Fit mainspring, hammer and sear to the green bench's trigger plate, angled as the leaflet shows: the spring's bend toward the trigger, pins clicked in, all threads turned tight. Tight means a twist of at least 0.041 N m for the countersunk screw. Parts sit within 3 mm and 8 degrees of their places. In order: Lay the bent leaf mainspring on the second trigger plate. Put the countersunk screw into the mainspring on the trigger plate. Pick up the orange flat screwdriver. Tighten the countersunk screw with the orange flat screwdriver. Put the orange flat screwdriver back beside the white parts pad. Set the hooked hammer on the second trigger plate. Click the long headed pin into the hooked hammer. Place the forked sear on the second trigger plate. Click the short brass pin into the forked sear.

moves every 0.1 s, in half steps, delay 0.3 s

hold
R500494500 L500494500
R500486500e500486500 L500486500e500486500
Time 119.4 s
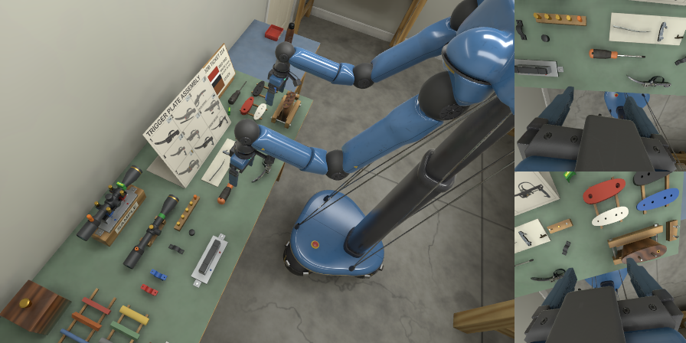C557 R546742505500600500550500587094e624690491 L512735397500600500550500587094e588700391

R500480500e500476500 L500480500e502478501
R501484498e500482500 L503484500e503482500
L503494500
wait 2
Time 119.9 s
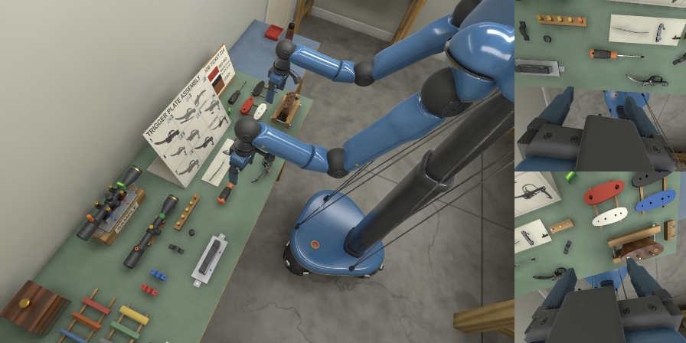C557 R545739505500600500550500587094e624687491 L511732397500600500550500587094e587698391

hold
hold
hold
hold
B503500501
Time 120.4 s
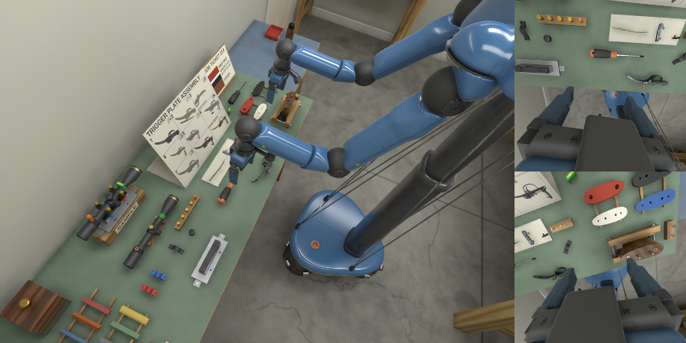C557 R545739505500600500550500587094e624686491 L511732397500600500550500587094e587697391

B508501504
R499500502 B513501507
B518502510
B524503512
B528503514
B529503515
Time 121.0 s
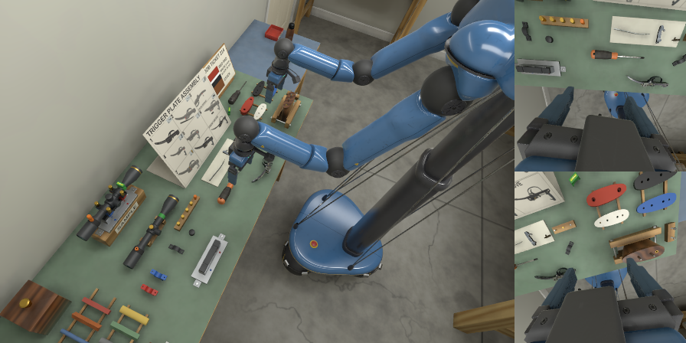C557 R543738505500600500549500587094e620686492 L510731396500600500549500587094e585697391

B530503516
B530503516
B530503515
B527503514
B524503513
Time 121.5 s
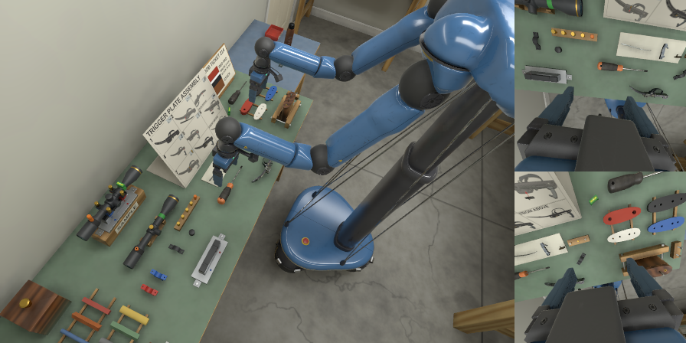C557 R523739504500600500544500590094e603686495 L497732394500600500544500590094e573697392

B521502511
B516501508
B511501506
hold
hold
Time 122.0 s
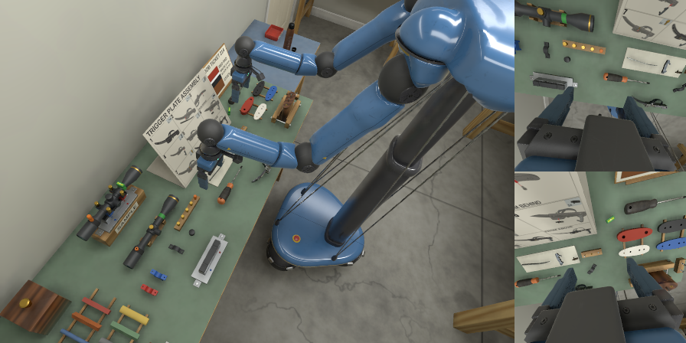C557 R506739502500600500539500592094e586686497 L485732391500600500539500592094e561697393

hold
hold
hold
hold
L500512513497510498460
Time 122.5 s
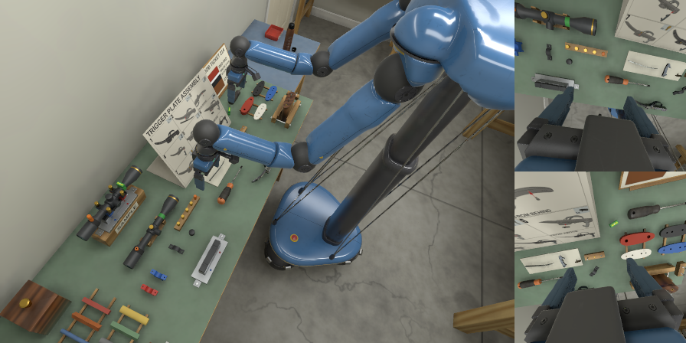C557 R503739501500600500538500592094e582686497 L483731390500600500538500592094e559697393

L507524530492522497460
L514542551486540495460
L518558569482556491500
L519568580479564491460
L518572585477566490460
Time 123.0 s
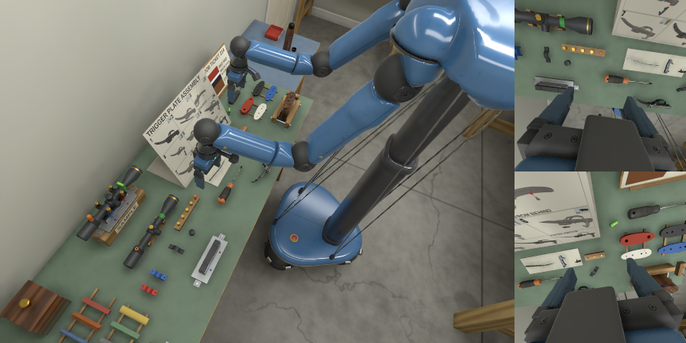C557 R502739501500600500538500592094e582686497 L483734393501600497546502589094e560697395

L518572585479568489461
L517572586479568489500
L516572585477568490500
L516570585479568491500
L514566584480566490500
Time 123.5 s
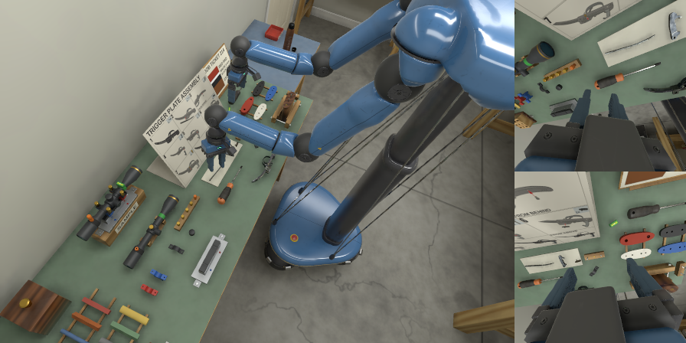C557 R503739502500600500538500592094e582686497 L489753415503597475589509545028e563698405

L513562578482560491500
L509546560488544493500
L506530538492528497500
L502514517497514498500
hold
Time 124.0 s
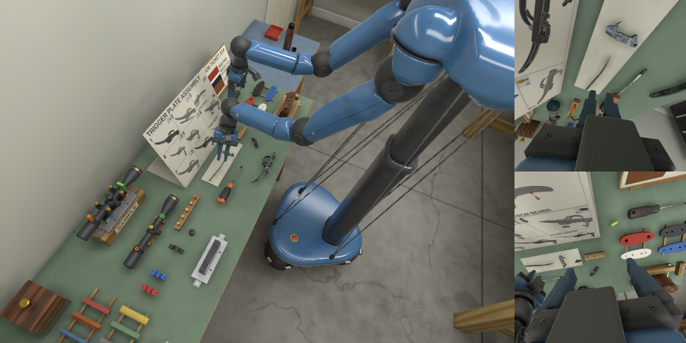C557 R503739501500600500538500592094e582686497 L493772438490590457598503482018e561694420

hold
hold
hold
hold
L500514500
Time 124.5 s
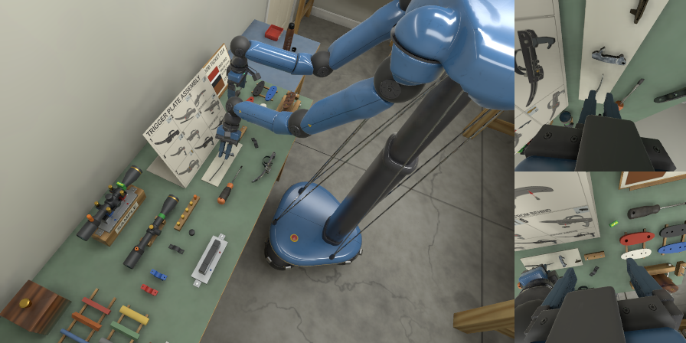C557 R503739501500600500538500592094e582686497 L494777443486588455595499469018e559692424

L498528499
L497536498500498500500
L497536500
L499528502
L500518500502500501500
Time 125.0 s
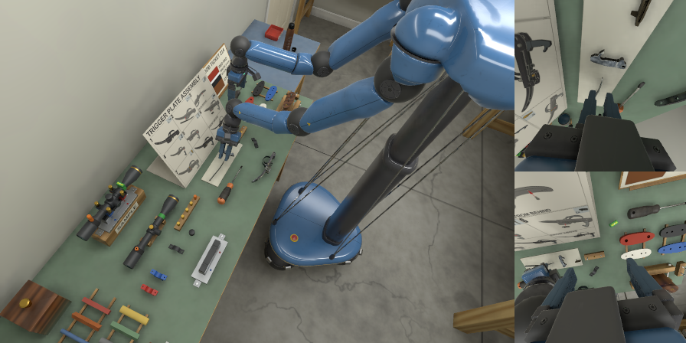C557 R503739502500600500538500592094e582686497 L494780443486588455595499469018e557690425

L500508500
hold
hold
hold
L500502500500500500494
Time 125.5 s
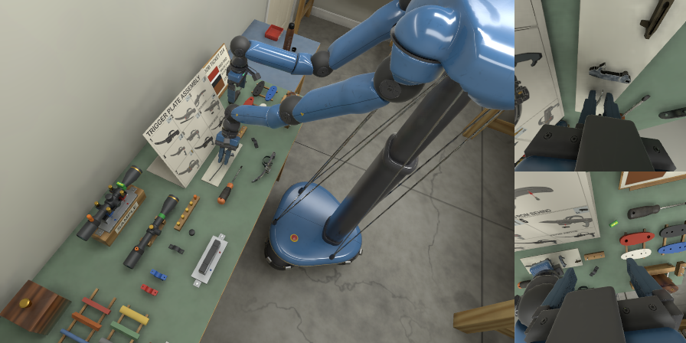C557 R503739502500600500538500592094e582686497 L493786443486588455595500470018e550684431

hold
hold
L501502498500500500496
hold
L501502498500500500497
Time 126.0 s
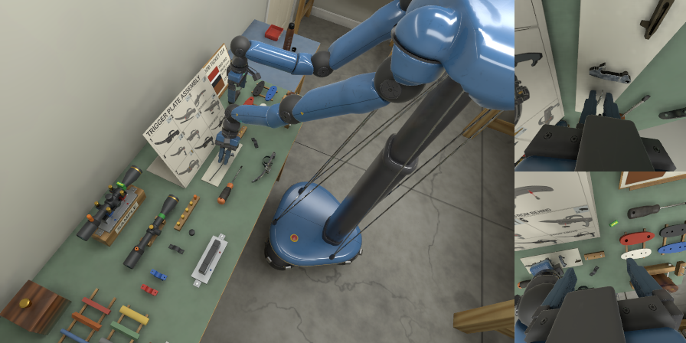C557 R503739501500600500538500592094e582686497 L493786443486588455595500470012e550683431

hold
hold
hold
L501502498500500500497
hold
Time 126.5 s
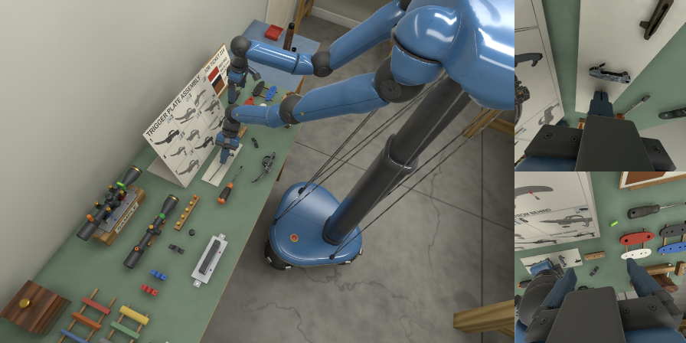C557 R503739501500600500538500592094e582686497 L493786443486588455595500470001e550684431

hold
L500484500
L503468500
L524462501500502500500
L549462502500504500500
L569468502500504500500
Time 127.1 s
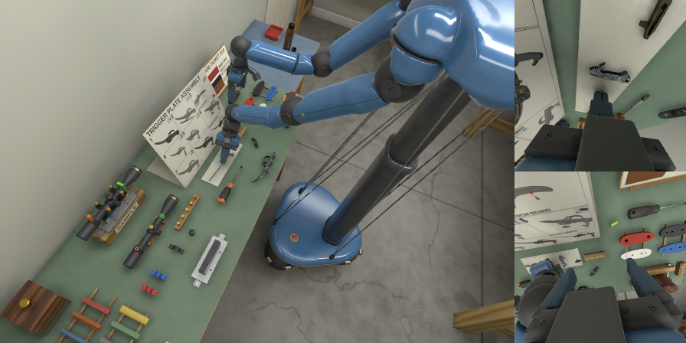C557 R503739502500600500538500592094e582686497 L493785443486588455595500470001e552686429

L594482506500506500500
L614496506498508499500
L621502507498508499500
L620502508500508500500
L621500507500508500500
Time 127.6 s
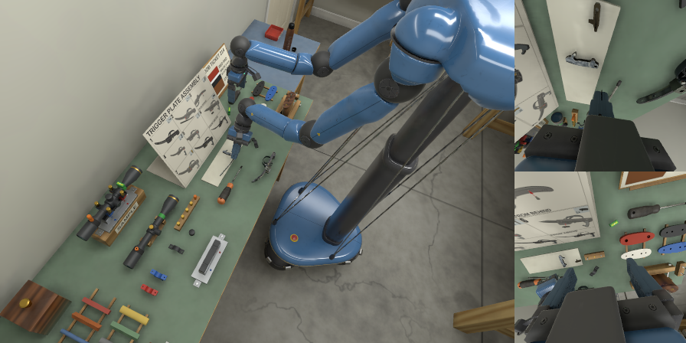C557 R503739501500600500538500592094e582686497 L508777444484589456594500466001e573699417

L621500507498508499500
L615504507498508499500
L596510506500506500500
L558522504
L524526501
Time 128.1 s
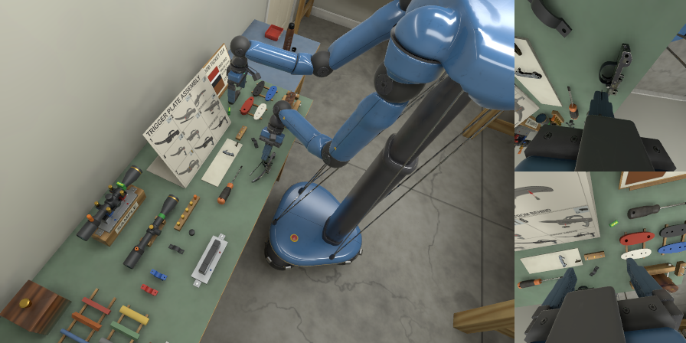C557 R503739501500600500538500592094e582686497 L541777446480588457591500459001e591704404

L506514502
hold
hold
hold
hold
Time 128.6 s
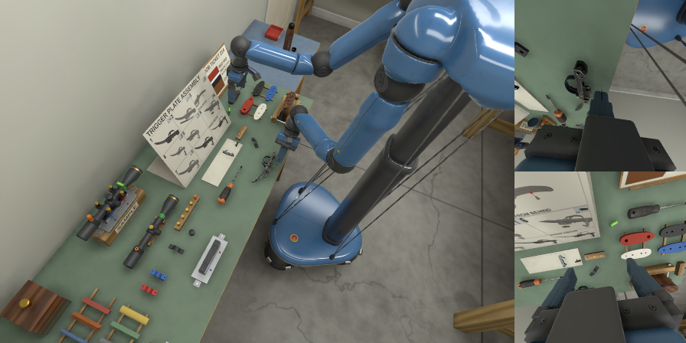C557 R503739501500600500538500592094e582686497 L555781446479588458590500456001e594705400

hold
hold
L500508500
L498516499
L497518500
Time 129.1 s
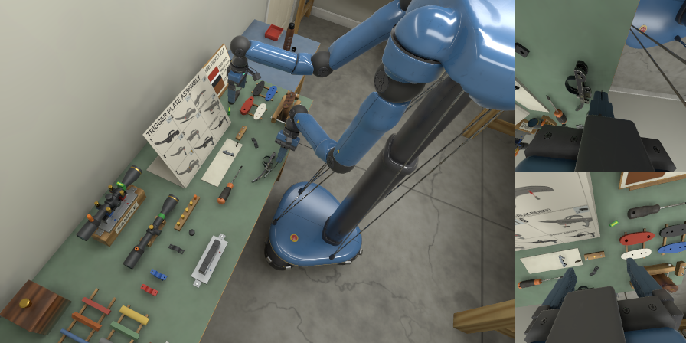C557 R503739501500600500538500592094e582686497 L555781446479588458590500456001e594705400

L496516502
L496512502
L496508502
L496506502
L496504502
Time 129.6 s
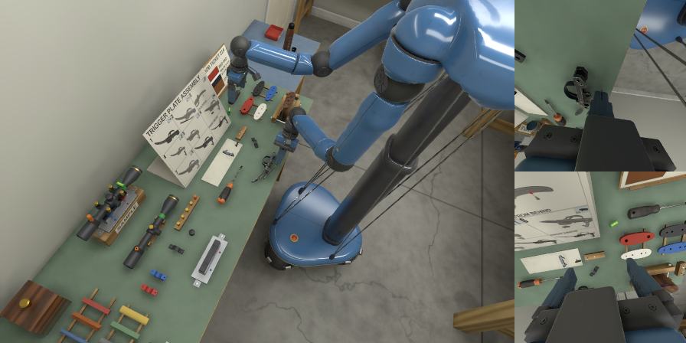C557 R503739501500600500538500592094e582686497 L555785447479588458590500456001e594705402

L496502502
L497502500
L497500500
L496498502
L493498502
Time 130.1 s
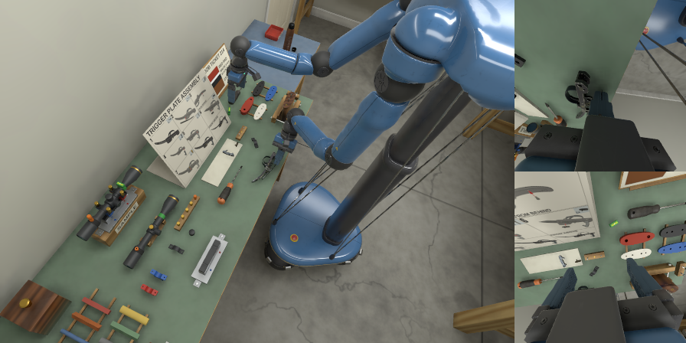C557 R503739501500600500538500592094e582686497 L553786447479588458590500456001e593705403

L493500502
L493500502
L493500502
L493500502
L496498502
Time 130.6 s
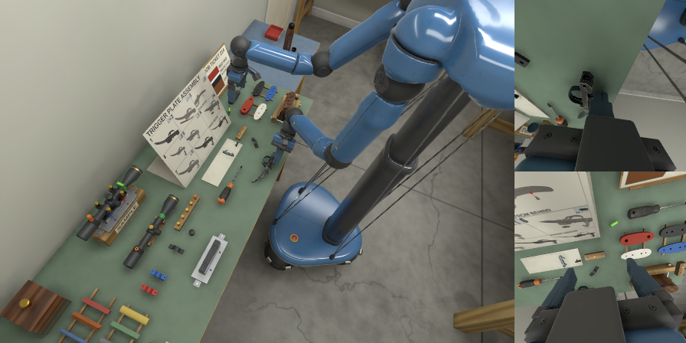C557 R503739501500600500538500592094e582686497 L552787448479588458590500456001e592704404

hold
hold
hold
hold
hold
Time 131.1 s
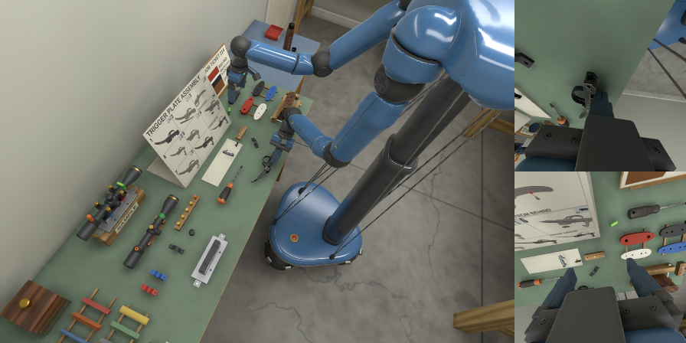C557 R503739501500600500538500592094e582686497 L551786448479588458590500456001e592704405

hold
hold
L500500500500502500500
L500498500
L499498502
L496500502
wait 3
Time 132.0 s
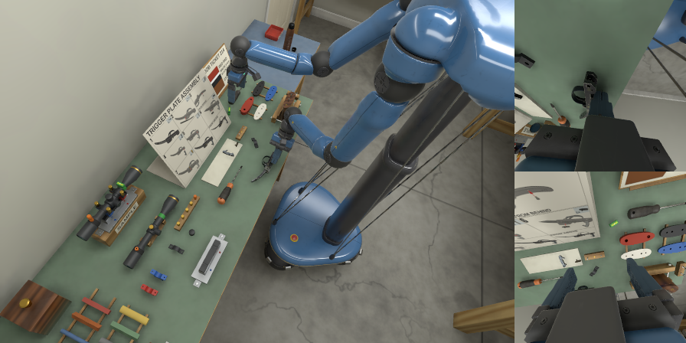C557 R503739501500600500538500592094e582686497 L551786448479588458589500455001e592704405

hold
hold
hold
hold
L500500500500500500510
L500500500500500500507
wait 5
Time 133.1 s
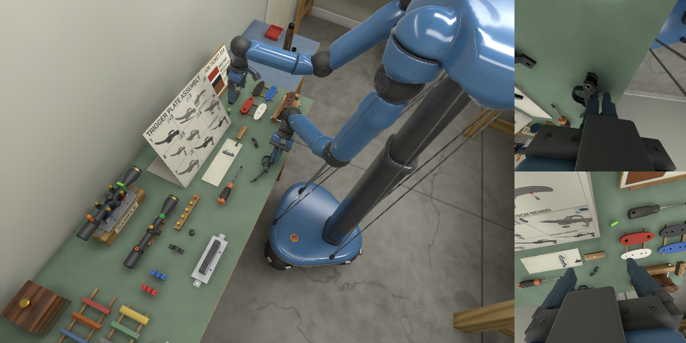C557 R503739501500600500538500592094e582686497 L550786448479588458590500455011e592704405

hold
hold
L501498498
hold
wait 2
L502490501
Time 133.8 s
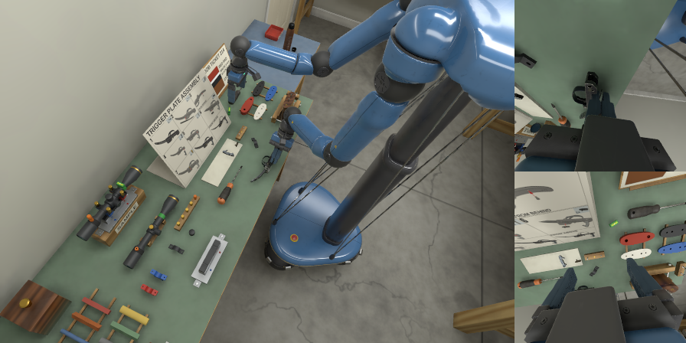C557 R503739501500600500538500592094e582686497 L550786448479588458590500455006e592704405

L501478498
L500464497501502498500
L493456490506502495515
L474470468525506484500
L457488447542512474500
L453498439547512475500
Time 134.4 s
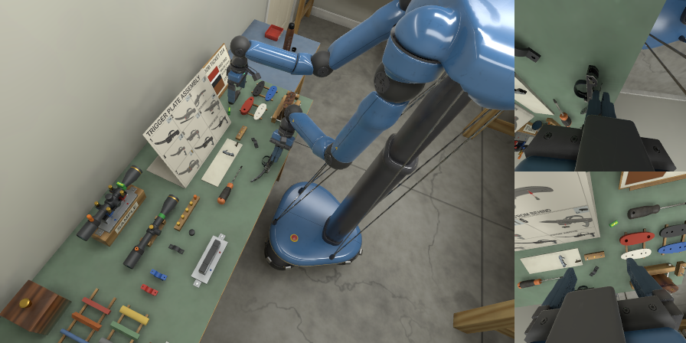C557 R503739502500600500538500592094e582686497 L550782448479589459589500455006e593705403

L457504444543512477500
L471512463529510485500
L488518483515504494500
L496516495
L498506499500500500500
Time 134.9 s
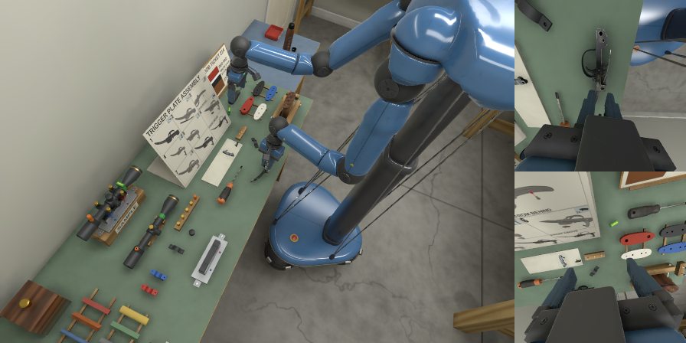C557 R503739501500600500538500592094e582686497 L540778435497600493584498446021e602705390

hold
hold
hold
hold
hold
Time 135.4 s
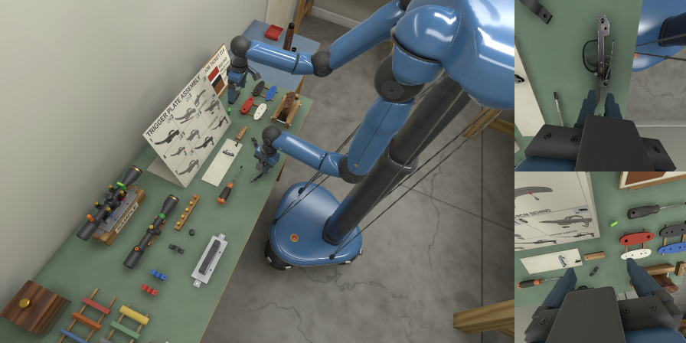C557 R503739502500600500538500592094e582686497 L538781433500600500583500445021e603705390

L500512500
L500524500
L500528500
L498528499
L498524499
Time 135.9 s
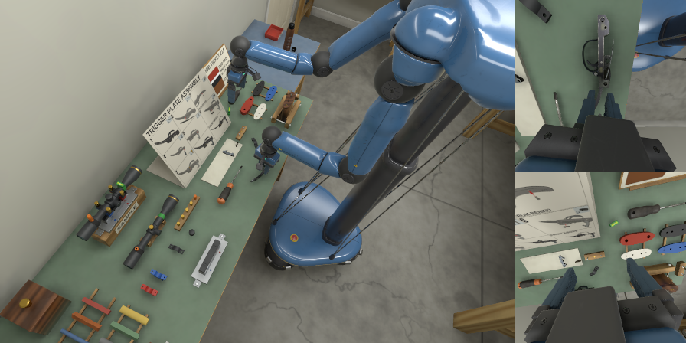C557 R503739501500600500538500592094e582686497 L538782433500600500583500445021e603705391

L500516500
hold
hold
L500500500
hold
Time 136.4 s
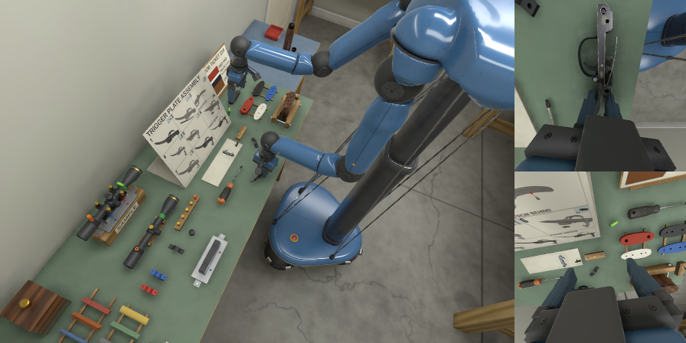C557 R503739501500600500538500592094e582686497 L538789433500600500583499445021e601705392

hold
L501500498500502500479
hold
hold
hold
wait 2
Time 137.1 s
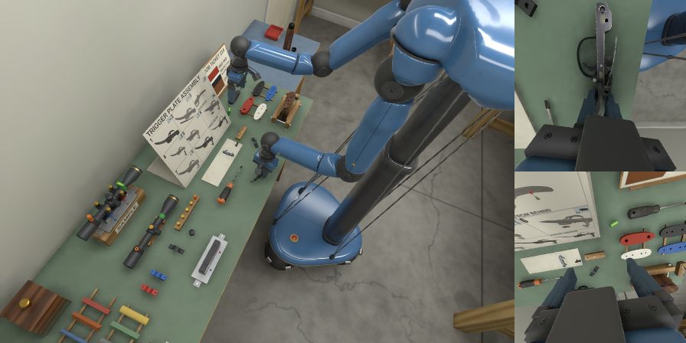C557 R503739501500600500538500592094e582686497 L538789433500600500583500444018e601705392

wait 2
L502484501
L500468500
L499450502
L497438500502498504500
L489434504502494517500
